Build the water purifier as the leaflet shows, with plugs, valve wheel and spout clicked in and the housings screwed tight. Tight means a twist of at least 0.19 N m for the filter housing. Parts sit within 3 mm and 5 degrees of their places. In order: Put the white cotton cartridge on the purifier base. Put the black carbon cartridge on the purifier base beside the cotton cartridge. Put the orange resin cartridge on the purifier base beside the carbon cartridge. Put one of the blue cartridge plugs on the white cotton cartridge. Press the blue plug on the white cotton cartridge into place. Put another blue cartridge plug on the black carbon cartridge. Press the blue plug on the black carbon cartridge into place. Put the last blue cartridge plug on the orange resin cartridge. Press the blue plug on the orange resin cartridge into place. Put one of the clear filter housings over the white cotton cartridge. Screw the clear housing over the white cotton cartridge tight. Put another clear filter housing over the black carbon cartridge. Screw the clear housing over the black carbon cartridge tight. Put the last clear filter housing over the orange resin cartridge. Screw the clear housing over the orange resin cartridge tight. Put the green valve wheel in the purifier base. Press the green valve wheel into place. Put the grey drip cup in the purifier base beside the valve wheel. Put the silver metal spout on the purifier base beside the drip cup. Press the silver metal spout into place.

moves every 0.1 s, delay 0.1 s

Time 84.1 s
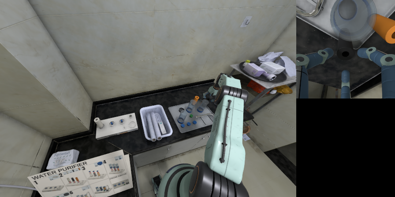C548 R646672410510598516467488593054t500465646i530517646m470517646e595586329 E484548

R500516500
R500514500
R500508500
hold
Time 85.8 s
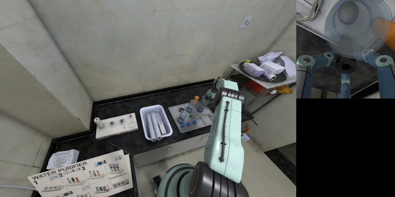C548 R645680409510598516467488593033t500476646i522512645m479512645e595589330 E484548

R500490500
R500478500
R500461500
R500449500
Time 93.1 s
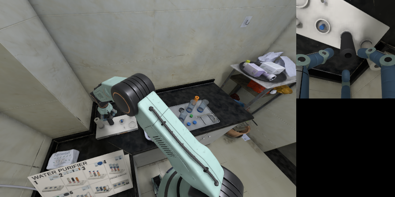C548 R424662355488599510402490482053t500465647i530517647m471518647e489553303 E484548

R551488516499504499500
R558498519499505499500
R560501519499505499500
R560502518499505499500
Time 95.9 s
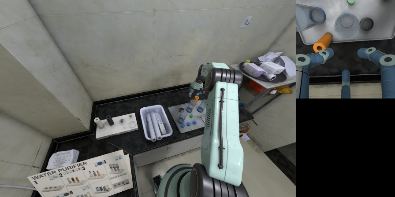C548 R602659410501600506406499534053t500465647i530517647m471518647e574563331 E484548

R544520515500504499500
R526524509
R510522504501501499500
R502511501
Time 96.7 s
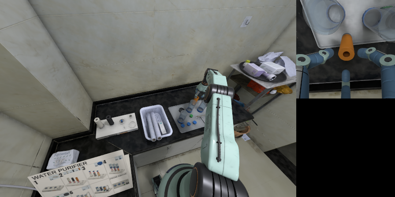C548 R621670416502600506408500539053t500465647i530517647m471518647e585588335 E484548

R500506500
R499512501
R499516501
R500516501
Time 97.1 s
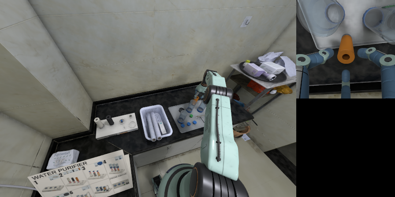C548 R621674416502600506408500539053t500465647i530517647m471518647e585590335 E484548

R500516500
R500513500
R500508500
hold
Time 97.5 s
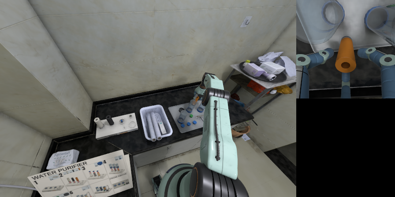C548 R621680416502600506408500539053t500465647i530517647m471518647e585594335 E484548

hold
Rt500507500i495497500m505496500
Rt500505500i497498500m503498500
Rt500507498i493496498m507496498
Rt500506500i496497500m504498500
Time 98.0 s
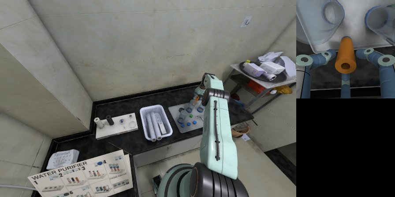C548 R621680416502600506408500539045t500470647i527516647m474515647e585595335 E484548

Ri496497500m504498500
Rt500504501i497498501m503498501
Rt500501500i496498500m504498500
Rt500505498i496498498m504497498
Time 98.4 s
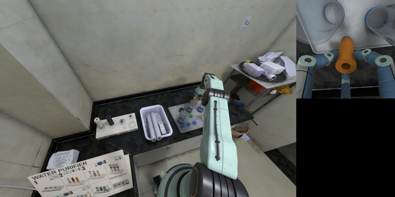C548 R621680416502600506408500539036t500475647i523513647m477513647e585595335 E484548

Rt500511496i489493495m511494495
Rt500516493i483490491m517490491
Rt500516493i482489491m518489491
hold
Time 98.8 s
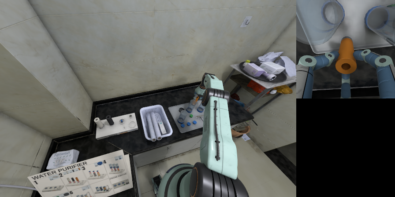C548 R621680416502600506408500539032t500477646i521513646m479513646e585595335 E484548

hold
R498489500m518490491
R493479499500499500500
R478474497500496500500
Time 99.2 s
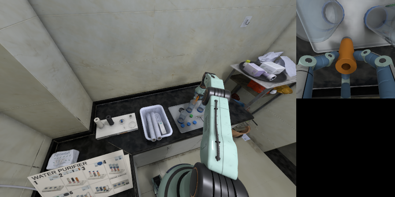C548 R620677416502600507408500539032t500478646i521513646m479512646e584593335 E484548

R462474494499493500500
R450473492499491500500
R446474491499491500500
R445474491499490500500
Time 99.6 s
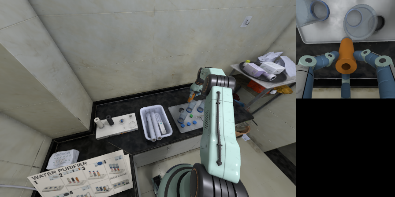C548 R603666413502600506404500529032t500478646i521513646m479513646e576573334 E484548

R445475491499490500500
R444476490499490500500
R444478490499490501500
R444480489500490501500
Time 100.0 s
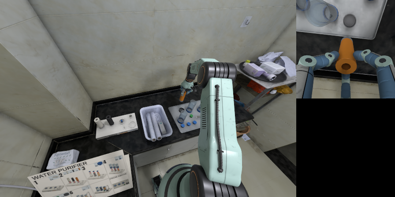C548 R581656410502600506401501516032t500478646i521513646m479513646e563556330 E484548

R444483487500490500500
R443485485499490500500
R443487484499489501500i483488491
R444489482499489501500
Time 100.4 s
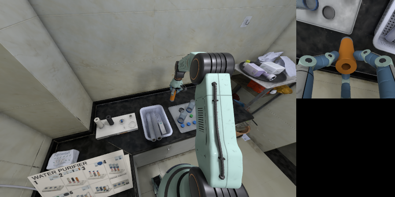C548 R553648404501600506400501498032t500478646i521513646m479513646e550545324 E484548

R443492481499490501500
R442495480499490500500
R443497479500489500500
R444498478500489501500
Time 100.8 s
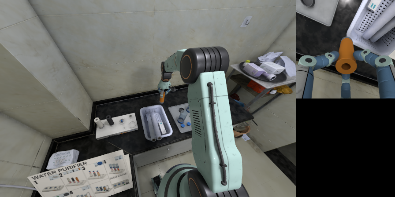C548 R528645395500600506402501482032t500478646i521513646m479513646e539539318 E484548

R445499477499489501500
R444500477499489501500
R443500477500490501500
R444500477500490500500
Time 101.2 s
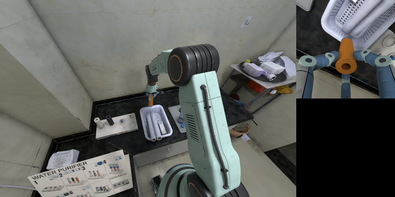C548 R503645385498600505406500466032t500478646i521513646m479513646e529536313 E484548

R444499477500489500500
R443499477500489501500
R444500476500489501500
R444500476499489501500
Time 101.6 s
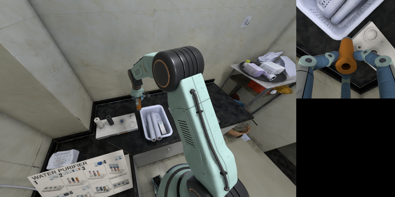C548 R478645375498600505413501451032t500478646i521513646m479513646e518536309 E484548

R444500477499489501500
R444502478500489501500
R446506478500490500500
R457520482500492500500
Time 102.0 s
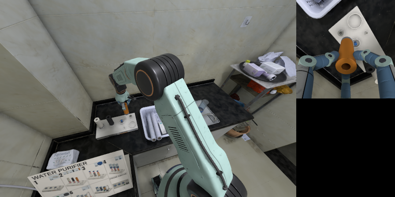C548 R453646365497600504422500437032t500478646i521513646m479513646e506540305 E484548

R471533488500495501500
R486532495500497501500
R496524498
R500513500
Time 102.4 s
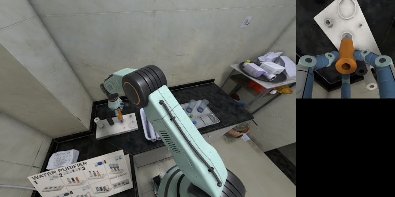C548 R442657361497600504427500432032t500478646i521513646m479513646e497548306 E484548

hold
R500500500
hold
R500501500
R501506500
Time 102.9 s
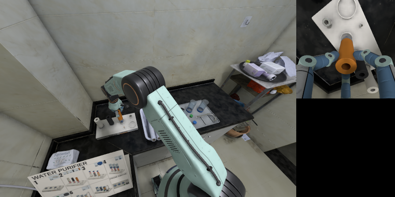C548 R442660361496600504427500432032t500478646i521513646m479513646e496550307 E484548

R502511501
R501513501
R500512500
R500512500
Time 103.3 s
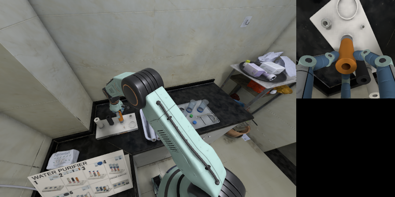C548 R442665361496600504427500432032t500478646i521513646m479513646e495552308 E484548

R501513500
R500512500
R500510500
R500506500
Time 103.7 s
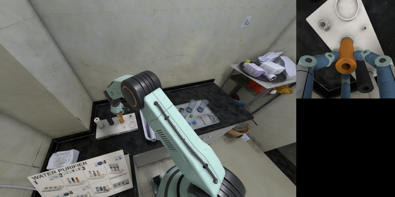C548 R442670361496600504427500432032t500478646i521513646m479513646e494555309 E484548

hold
hold
Rt500511496i487490494m514493494
R500500500t500504498i495497498m505497498
Rt500499500i501501500m499500500
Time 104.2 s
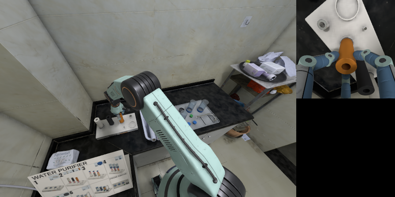C548 R442671361496600504427500432032t500478646i521513646m479513646e494556310 E484548

R500500500t500497500i502502500m497501500
Rt500495500i504502500m496502500
Rt500489500i509505500m491505500
Ri507503500m493504500
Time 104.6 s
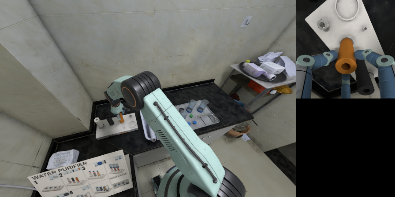C548 R443671361496600504427500432038t500474647i524514646m477514646e494556310 E484548

Rt500494500i504502500
R500498500t500499500
R500490500
R501479500
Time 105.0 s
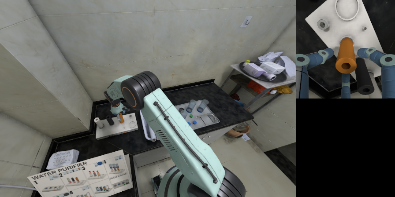C548 R443671361496600504427500432054t500465647i530517646m470518646e494555310 E484548

R504465500500502500500
R511456500500504500500t500504500i496498500m503498500
R528464500500509500500
R546479500499515500500
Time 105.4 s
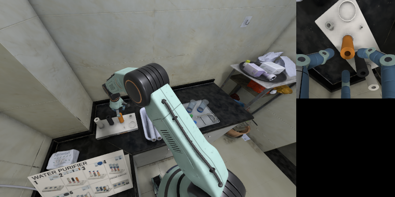C548 R446655361496600505424500436050t500468647i528517646m471517646e498547306 E484548

R556495500499519500500t500502500
R559506500499520500500t500507498i493495498m507496498
R558510500499520500500t500503499i497498499m502498499
R559511500499520500500t500499501i501500501m500500501
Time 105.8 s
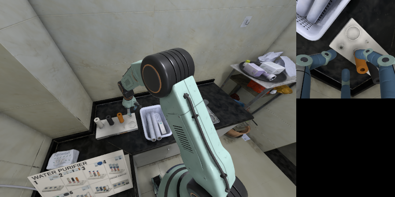C548 R470654361496600505409498460039t500473646i524513646m475515645e511536304 E484548

R559511500499520500500t500496501
R559511500499520499500i503502501
R559511500499520499500
R559510500499520500500
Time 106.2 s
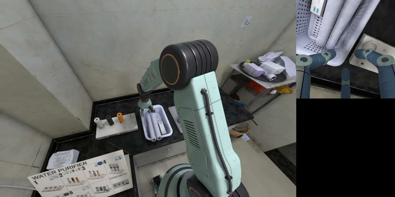C548 R497658360497600504401498489044t500470646i526515647m474515647e522531305 E484548

R559510500499520500500
R558511500499519499500
R558511500499520499500
R559511500500520499500
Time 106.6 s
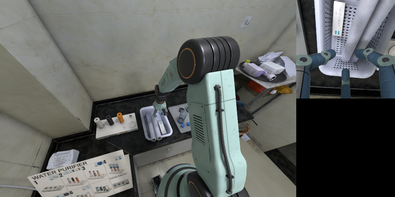C548 R523663360498600503402497519045t500470646i526515646m474515647e533530308 E484548

R559510500500520499500
R559510500500520500500
R559511500500520500500
R559511500499520499500
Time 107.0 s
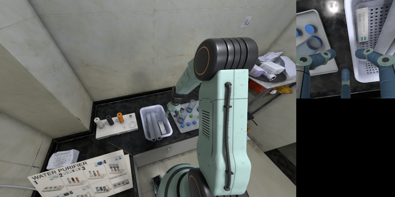C548 R549668360498600504412497548045t500470646i526515646m474515647e545531311 E484548

R559511500499520499500
R559511500500520499500
R559511500500520499500
R559511500500520499500
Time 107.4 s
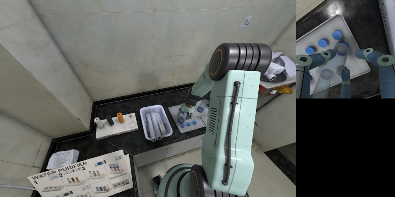C548 R575672360500600503431497573045t500470646i526515646m474516647e559535314 E484548

R557513500500519499500
R554518500500518499500
R541528500500514499500
R527537500500510499500
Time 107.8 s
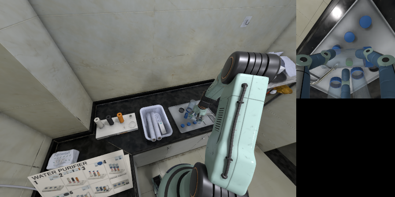C548 R599680360500600503454498589045t500470646i526515646m474516647e574542317 E484548

R513534501
R503524500
R499513500
hold
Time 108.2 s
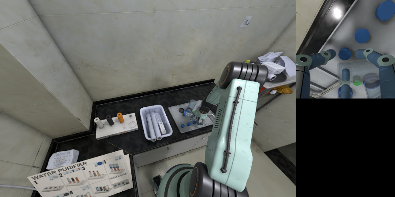C548 R604692360501600502460498591045t500470646i526515646m474515647e581553323 E484548

hold
hold
hold
R503507501
R505514502
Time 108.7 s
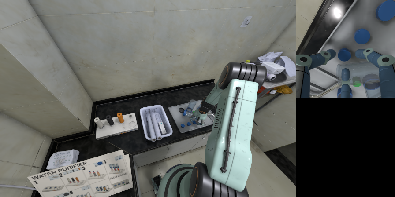C548 R604693360501600503459498591044t500470646i526515646m474515646e581554323 E484548

R504517502
R502520501t500506500i495497500m501499501
R501519502t500512500i490494500m504498502
Rt500509500i492496500m506497501
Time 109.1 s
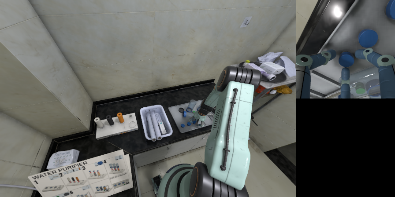C548 R606699360502600503459498591041t500471646i525515646m476513646e583559326 E484548

Rt500506498i492495497m508495497
Rt500513493i482490490m518490490
Rt500521489i473484482m527484482
Rt500522489i473484482m528484482
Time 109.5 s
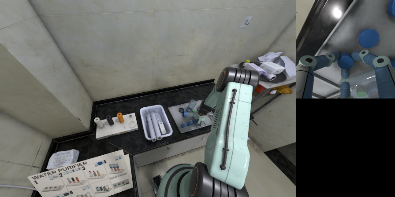C548 R606700361501600503459498591026t500479646i519511646m482510646e583560326 E484548

Rt500521489
hold
Rm527485483
Ri473485483
R500498500
R499489500
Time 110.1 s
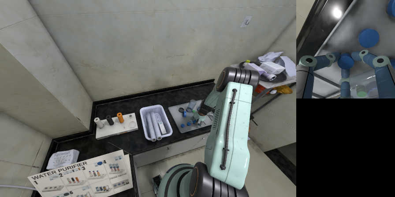C548 R606700360501600503459498591025t500480645i519510646m482510645e583560326 E484548

R496480499
R483473498500498500500
R468468498500496500500
R456468498500494500500
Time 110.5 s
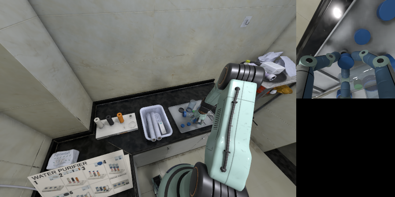C548 R602692360501600503458498591025t500480645i518510646m482510645e579553323 E484548

R450471497500494501500
R447472497499494501500
R447472497499493500500
R447472497500493500500
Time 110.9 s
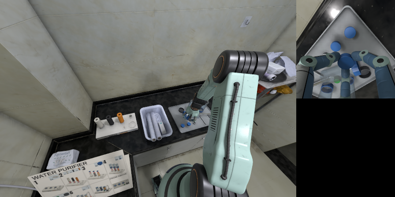C548 R584680359501600503451498587025t500480645i518510646m482510645e565540318 E484548

R447472497500493501500
R446474497499493501500
R445475497499493501500
R444478497499493501500
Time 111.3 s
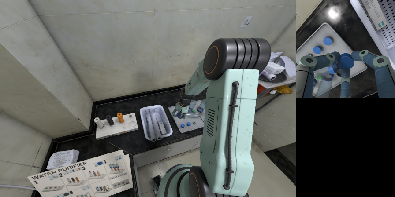C548 R557667358501600503441498581025t500480645i518510646m482510645e551531310 E484548

R443480497500492500500
R443484497500493500500
R442487497500493501500
R442489497499492501500
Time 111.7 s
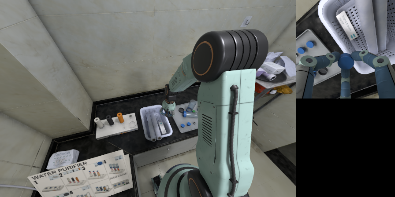C548 R532658357501600503433499574025t500480645i518510646m482510645e539526303 E484548

R440492497499492501500
R439495497500492501500
R440498497500492501500
R440499497500492501500
